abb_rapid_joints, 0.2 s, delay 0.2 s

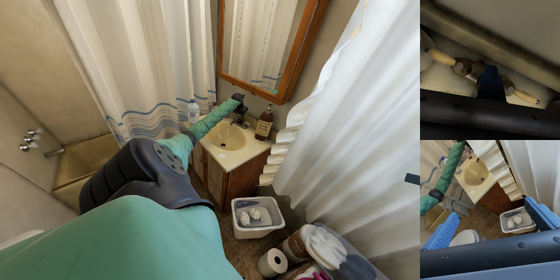R joints 43 35 -26 132 -98 78 19, 613 -52 1211, 22 82 -53, 83 -44 -33, 110. L joints 31 46 -5 69 -138 69 2, 886 785 872, 53 13 -84, 24 -97 1, 0. Torso joints 727. Camera 102 72 1495, 41 63 -66, 84 -54 0
T_ROB_R: MoveAbsJ [43.0,35.2,-25.8,131.8,-98.5,78.0,18.8], vmax, fine, tool0;
T_ROB_R: g_MoveTo 110.0;
T_ROB_L: MoveAbsJ [30.7,46.3,-5.2,69.0,-138.2,69.0,2.5], vmax, fine, tool0;
T_ROB_L: g_MoveTo 0.0;
Set_torso [726.7];

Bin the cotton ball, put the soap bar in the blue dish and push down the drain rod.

T_ROB_L: MoveAbsJ [30.1,47.2,-4.8,70.8,-137.6,70.2,3.2], vmax, fine, tool0;
T_ROB_L: g_MoveTo 15.0;
